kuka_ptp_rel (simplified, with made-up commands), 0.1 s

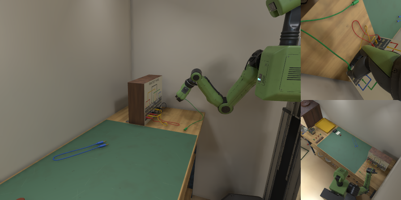R joints 19 17 122 -111 -80, 496 -327 130, 25 -80 -54, 50 59 -64, 0, tips 12 38 124, 16 59 125, 7 44 65, -10 42 58. Torso joints 665. Base. Camera 520 916 478, 14 -95 -28, -99 -15 1

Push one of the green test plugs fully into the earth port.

PTP_REL {A1 -0.15, A2 -1.39, A3 -1.36, A4 2.58, A5 -3.64}
GRIP(0.3)
